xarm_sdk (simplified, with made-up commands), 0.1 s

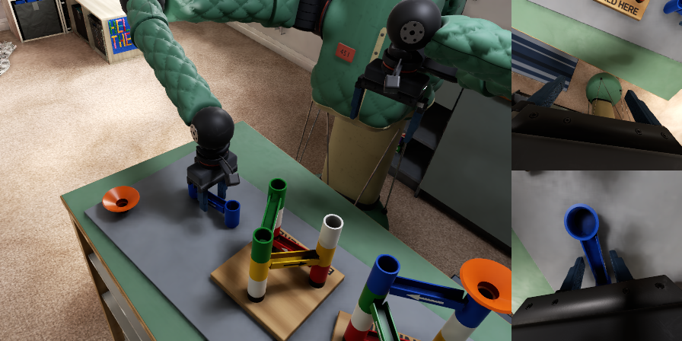R 777 -27 44, 0 0 -100, 100 -10 0, 46. L 556 238 276, 0 0 -100, 0 -100 0, 110. Camera 1280 435 742, -62 -43 -66, -61 79 6
right.set_servo_cartesian([777.0, -27.0, 43.6, 179.9, 0.0, 84.3])
right.set_gripper_position(357)
left.set_servo_cartesian([555.9, 238.0, 276.4, 179.9, 0.1, 0.1])
left.set_gripper_position(850)

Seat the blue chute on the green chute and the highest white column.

right.set_servo_cartesian([777.0, -27.2, 36.1, 180.1, 0.1, 84.3])
right.set_gripper_position(48)
left.set_servo_cartesian([555.5, 238.2, 276.6, 179.9, 0.0, 0.1])
